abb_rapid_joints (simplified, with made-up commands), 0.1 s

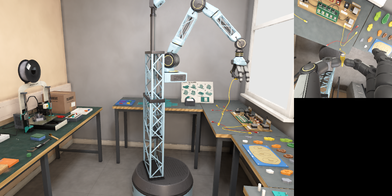R joints 38 22 9 116 -6 43 63, 542 -286 437, -2 0 -100, 2 -100 0, 6, tips 0 -17 159, 30 95 176, 0 13 160, -30 95 176. Torso joints 739. Base. Camera -506 -1774 635, 19 96 -21, 98 -19 0
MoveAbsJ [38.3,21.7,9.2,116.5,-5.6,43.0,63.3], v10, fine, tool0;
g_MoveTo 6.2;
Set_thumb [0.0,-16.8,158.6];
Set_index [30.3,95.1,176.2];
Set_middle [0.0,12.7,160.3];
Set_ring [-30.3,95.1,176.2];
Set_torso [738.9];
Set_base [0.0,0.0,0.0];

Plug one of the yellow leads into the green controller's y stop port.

MoveAbsJ [38.3,21.8,9.2,116.4,-5.5,43.1,63.2], v10, fine, tool0;
g_MoveTo 0.0;
Set_thumb [0.0,-7.9,153.4];
Set_index [30.3,95.6,175.5];
Set_middle [0.0,-0.3,153.2];
Set_ring [-30.3,95.5,175.5];
